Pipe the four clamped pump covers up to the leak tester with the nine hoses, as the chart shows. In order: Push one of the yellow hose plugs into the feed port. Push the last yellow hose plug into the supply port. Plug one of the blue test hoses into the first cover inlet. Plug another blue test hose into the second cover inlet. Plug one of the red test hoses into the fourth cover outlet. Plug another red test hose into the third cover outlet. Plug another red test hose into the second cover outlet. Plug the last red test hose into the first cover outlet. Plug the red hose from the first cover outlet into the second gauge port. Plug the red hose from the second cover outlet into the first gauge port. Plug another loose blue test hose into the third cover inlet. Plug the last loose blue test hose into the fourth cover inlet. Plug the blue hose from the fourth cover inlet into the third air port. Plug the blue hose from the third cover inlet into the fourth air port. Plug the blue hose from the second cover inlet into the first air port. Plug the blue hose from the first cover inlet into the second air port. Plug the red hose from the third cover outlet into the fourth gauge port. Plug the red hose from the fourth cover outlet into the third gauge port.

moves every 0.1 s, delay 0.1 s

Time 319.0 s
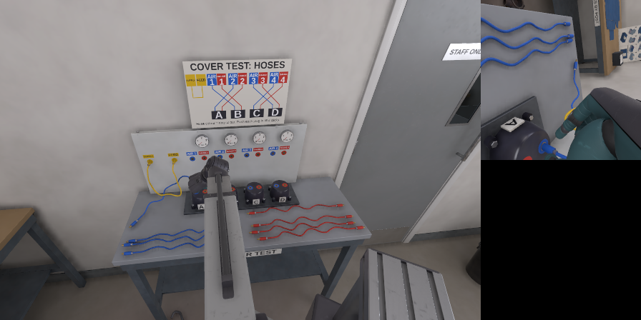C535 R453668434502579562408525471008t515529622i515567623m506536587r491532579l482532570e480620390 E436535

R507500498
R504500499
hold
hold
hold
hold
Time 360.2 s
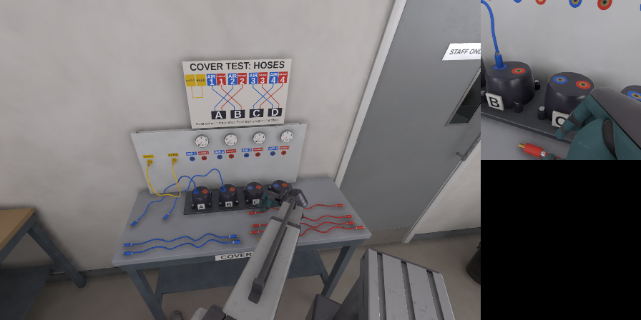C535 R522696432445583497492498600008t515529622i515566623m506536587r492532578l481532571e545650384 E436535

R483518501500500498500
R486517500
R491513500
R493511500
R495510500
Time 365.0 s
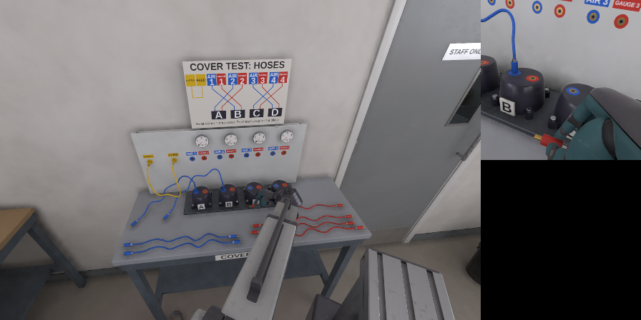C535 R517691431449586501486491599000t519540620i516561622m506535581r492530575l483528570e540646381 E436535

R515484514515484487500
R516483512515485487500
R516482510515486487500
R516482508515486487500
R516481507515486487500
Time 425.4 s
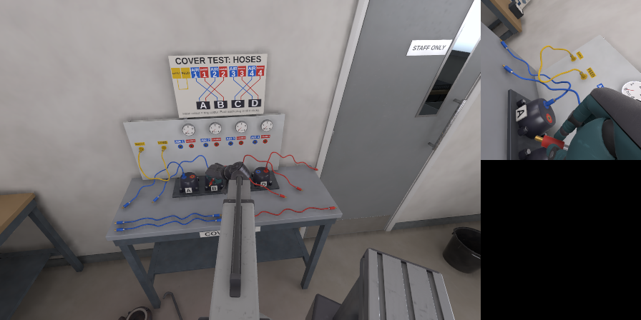C536 R465673445483589543413466536000t518539620i516560622m506533578r492529572l483528568e499635392 E436535

R502496535517488489500
R507498538517490488500
R508498538517490487500
R507500536517490488500
R506502533516491488500
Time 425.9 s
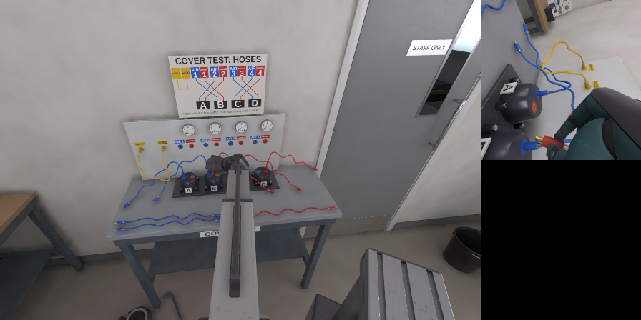C536 R465671462489576564403477510000t518539620i516560622m506533578r492529572l483528568e499635407 E436535

R503509525513492490500
R500516517510492491500
R499519512507493492500
R498517508505495494500
R498510504503497496500
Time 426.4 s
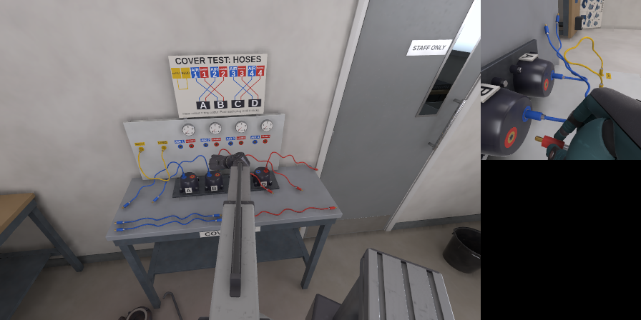C536 R468676477489561579401497489000t518539620i516560622m506533578r492529572l483528568e500641418 E436535

hold
R499500499
hold
hold
hold
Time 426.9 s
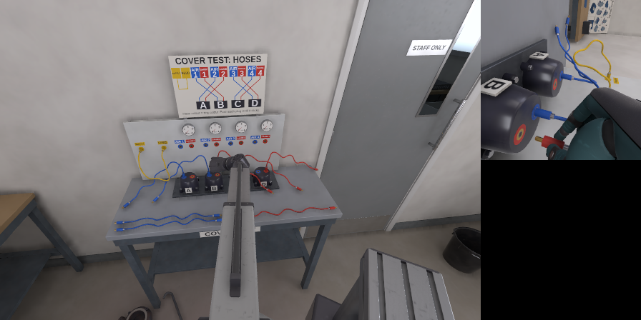C536 R468679478489559580401500487000t518539620i516560622m506533578r492529572l483528568e500643419 E436535

hold
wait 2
R499504500501500500500
R499509501
R499511501502500501500
R499511501
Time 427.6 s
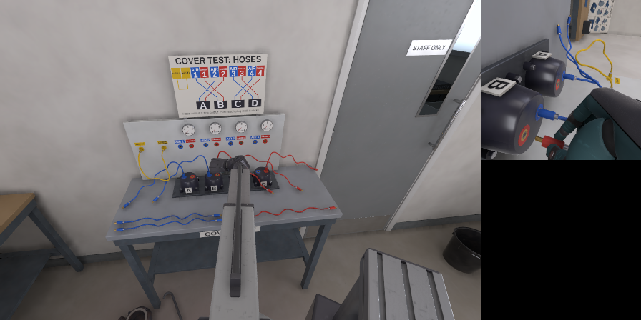C536 R468680478489558581401500487000t518539620i516560622m506533578r492529572l483528568e500645419 E436535

R499509500501500500500
R498508500
R498506500
R499504500
R499502500
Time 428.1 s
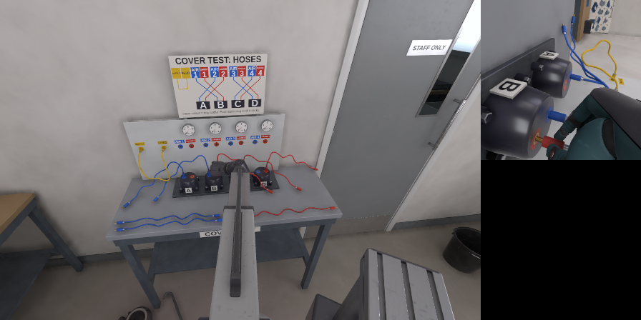C536 R468685479489557582401500487000t518539620i516560622m506533578r492529572l483528568e500649419 E436535

hold
hold
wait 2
R499502500
R499503500
R499504501
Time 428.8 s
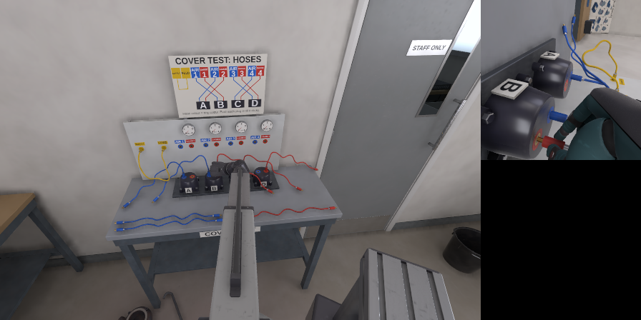C536 R468686479489557582401500487000t517539620i516560622m506533578r492529572l483528568e500650419 E436535

R499505501
R499505501500500500500
R499505501
hold
hold
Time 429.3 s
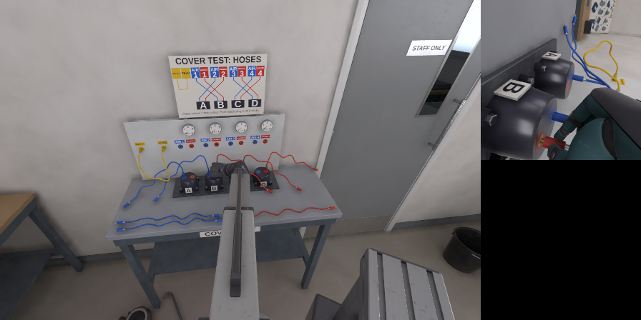C536 R467687479488556582401499487000t516539620i516561622m506533578r492529572l483528568e500651419 E436535

R500503501
hold
Rt503520490i504477491r500500498l501501502
Rt501507497i501492498r500500499l500500501
R500502501t500499500i500501500r499500500l501500500
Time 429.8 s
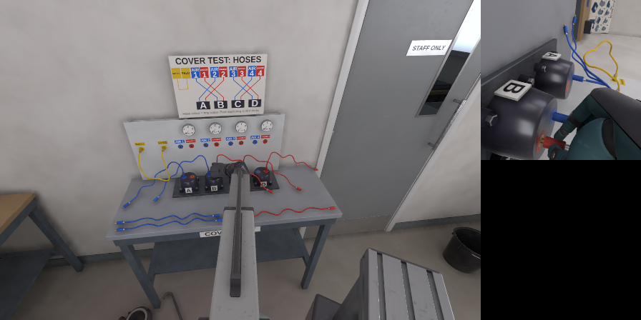C536 R467687479488556582401499487000t516539620i517561622m506533578r492529572l482528568e500651419 E436535

Rr499500500l501500500
R499500501t501499500r500500501l500500499
Rt501499500i500501500r501500500
R499498500t501498500l501500500
R499497497i500502500
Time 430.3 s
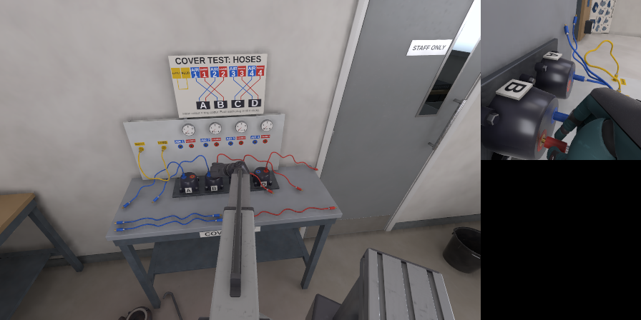C536 R468687479489557582401499487000t516537620i516563622m506533578r492529572l482527567e501651419 E436535

R500497494t500499500
R500496488t500498500i500502500m500501502r499500501l500501501
R501494484t499494501i499503500m500501503r499501503l500501500
R501493482t499493502i499503501m500501505l500503503
R501494484m500501505r499501503l501503502
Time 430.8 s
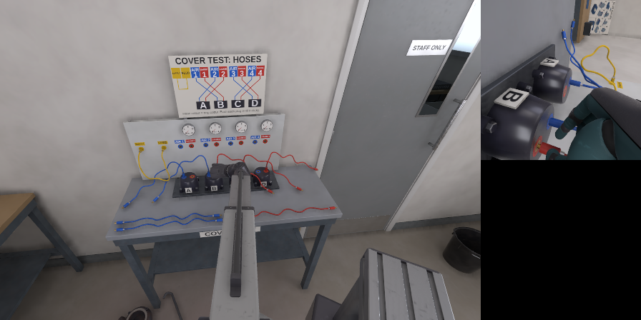C536 R469685473489556582401499487002t516533620i516566622m506534580r492530574l482528568e501650414 E436535

R500497490m500501504r499501503l500502501
Ri500499500m500501503l501501500
Rt500499500m500501503l501501500
Rm500502502
Rt507498500i504501500m499497505r500498505l502499504
Ri506502500m499501508r499503510l501500506
